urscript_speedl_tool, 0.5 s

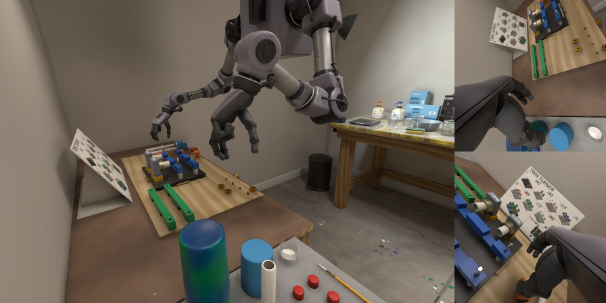R -380 302 1189, -1 100 0, -70 -1 -72, 57, tips 15 11 124, 24 83 126, 5 83 125, -11 40 66, -27 38 59. L 18 168 493, 16 93 -34, 87 -30 -40, 65, tips 15 -7 125, 24 -86 125, 5 -87 125, -11 -40 66, -27 -37 60. Base. Camera 466, -2 32 95, 100 5 0

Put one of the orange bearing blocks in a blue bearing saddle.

speedl(in_tool([-0.115, 0.003, 0.114, 0.02, 0.01, -0.21]), a=5) # right
rq_move(104) # right
set_thumb([0.000, 0.000, 0.000]) # right
set_index([0.000, 0.000, 0.000]) # right
set_middle([0.000, 0.000, 0.000]) # right
set_ring([0.000, 0.000, 0.000]) # right
set_little([0.000, 0.000, 0.000]) # right
speedl(in_tool([0.000, 0.000, 0.000, 0.00, 0.00, 0.00]), a=5) # left
rq_move(83) # left
set_thumb([0.000, 0.000, 0.000]) # left
set_index([0.000, 0.000, 0.000]) # left
set_middle([0.000, 0.000, 0.000]) # left
set_ring([0.000, 0.000, 0.000]) # left
set_little([0.000, 0.000, 0.000]) # left
set_base([0.000, 0.000, 0.000])
